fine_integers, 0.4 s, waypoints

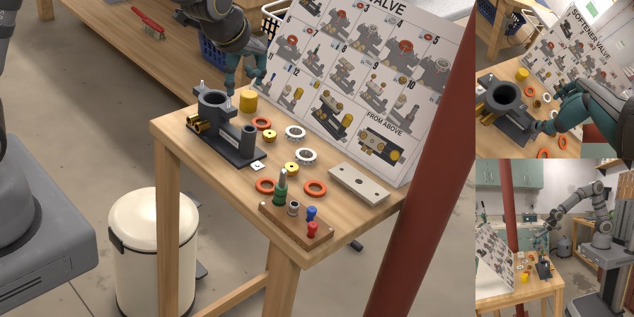R 532 11 146, 0 0 -100, 100 0 0, 34, tips 13 7 105, 13 72 105, 5 37 63. Base. Camera -52 -610 644, 54 57 -62, 77 -64 7
53197,1089,14566,-22250,-22140,7,3440,1284,721,10480,1298,7179,10517,500,3664,6263,0,0,0

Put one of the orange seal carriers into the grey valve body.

62634,4902,4225,-22271,-22158,-17,3444,1290,690,10480,1331,7155,10514,500,3661,6194,1,4,-1
